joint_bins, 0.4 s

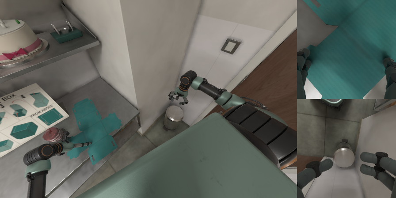R joints -9 57 110 60 -89 -13, 387 -425 103, 2 8 -100, 87 48 5, 44, tips 0 -32 134, 12 30 131, -12 30 131. L joints -4 24 100 36 -73 56, 481 301 18, 36 -23 -90, -60 -80 -4, 126, tips 0 77 145, 12 -74 147, -12 -74 146. Torso joints 833. Base. Camera 116 -37 725, 51 -28 -81, -48 -88 0

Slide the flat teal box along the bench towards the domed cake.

135 105 127 112 117 181 87 128 126 125 128 129 129 128 129 129 123 143 126 145 134 122 240 128 127 128 128 128 128 128 128 128 128 128 128 128
